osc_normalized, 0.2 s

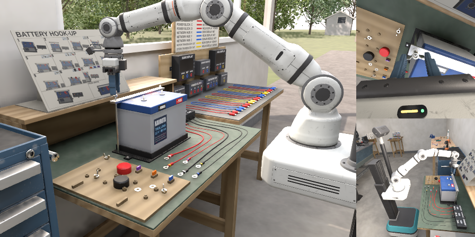R 729 187 253, 0 1 -100, 43 -90 0, 37. Base. Camera -48 1008 487, 50 -82 -30, -85 -52 1

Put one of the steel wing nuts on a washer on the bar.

[-0.001, 0.005, -0.028, 0.000, 0.000, 0.000, 0.44, 0.000, 0.000, 0.000]
